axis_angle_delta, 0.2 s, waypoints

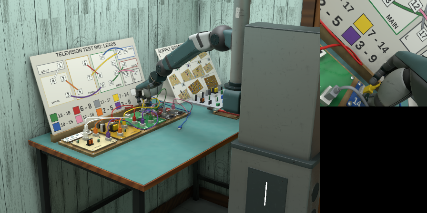R 172 779 51, 10 8 -99, 4 100 8, 11, tips 15 28 124, 15 66 125, 6 43 72. Base. Camera -1364 -518 698, 75 58 -31, 62 -79 0

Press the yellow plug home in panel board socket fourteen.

position: -0.1 0.0 0.3; gripper: 1.1; thumb: 0.0 -0.1 0.0; index: 0.0 -0.1 0.0; middle: 0.0 0.0 0.2
base: 0.0 0.0 0.0
